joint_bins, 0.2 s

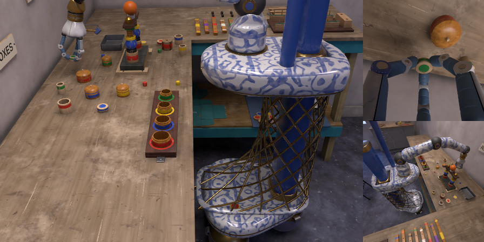R joints 8 65 2 47 6 57 -91, 743 -53 928, 21 10 -97, 14 98 14, 21, tips 0 -19 145, 17 10 146, -15 9 145. Torso joints 591. Base. Camera 261 1313 1517, 3 -83 -55, -100 -2 -2

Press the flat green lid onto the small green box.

123 128 127 128 128 127 135 57 128 128 128 128 127 128 128 128 129 128 128 128 128
